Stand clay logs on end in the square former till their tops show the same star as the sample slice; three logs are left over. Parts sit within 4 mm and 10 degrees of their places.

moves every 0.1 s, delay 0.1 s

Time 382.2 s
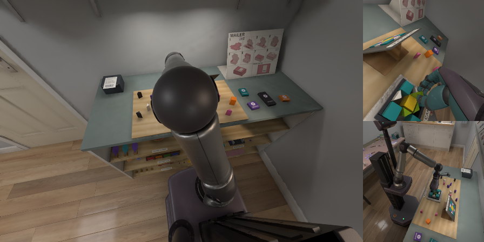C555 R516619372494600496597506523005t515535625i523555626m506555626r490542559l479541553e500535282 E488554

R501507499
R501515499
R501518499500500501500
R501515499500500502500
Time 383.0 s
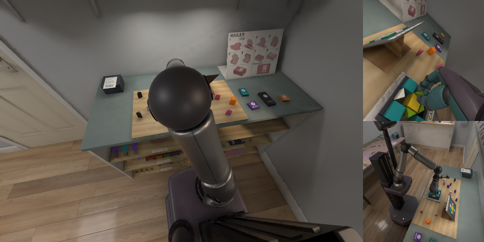C555 R516626372493600496597508523005t515535625i523555626m506555626r490542559l479541553e498536284 E488554

hold
Rt499505498i500498499m500496498
Rt500502500i500499500m500499500
Rt500499500i500501500m500501500
Rt500497500i500503500m500503500
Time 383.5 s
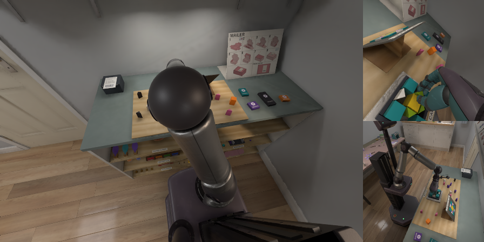C555 R516626372493600496597508523007t515534625i524556626m506555627r490542559l479541553e498536284 E488554

Rt500495500i500505500m500505500
Rt500491500i501512500m500513499r500499503l500499502
Rt500495500i500509500m500510499r500498503l500499504
Rt500498499i500505500m500505499r500498504l500499504
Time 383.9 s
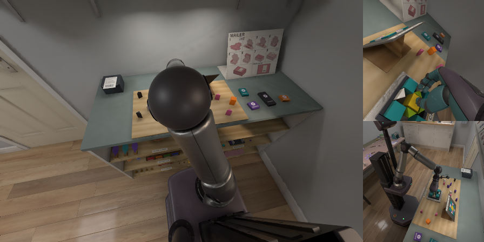C555 R516626372493600496597508523025t515526625i524566626m506566626r490541561l478540556e498536284 E488554

Rl500499503
Rr500500502l500500502
R501499500r500500502
R497496503500501500500l501500501
R492492508500504501500r500501502
